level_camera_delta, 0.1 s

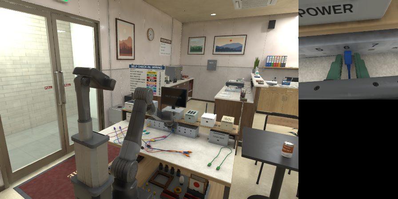R 225 607 1351, 32 77 56, 87 0 -50, 24. Base. Camera 656, 0 24 97, 100 -2 0

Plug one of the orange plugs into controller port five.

R497495496500500500505
